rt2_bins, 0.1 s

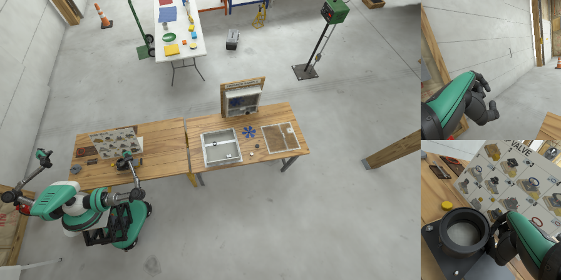R 474 -334 67, 1 19 -98, 90 43 9, 0, tips 14 35 106, 19 55 109, 7 45 62, -10 43 56, -22 42 51. L 599 321 269, 67 18 -72, -38 -75 -54, 13, tips 17 -27 106, 17 -66 108, 6 -43 74, -9 -40 66, -21 -39 60. Base. Camera -327 -1144 1757, 45 -1 -89, -16 -99 -7

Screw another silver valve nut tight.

0 128 127 126 128 129 127 255 126 124 130 127 132 130 128 128 128 128 128 128 128 128 128 128 128 128 128 128 128 222 128 128 128 128 128 128 128 128 128 128 128 128 128 128 128 128 128 128
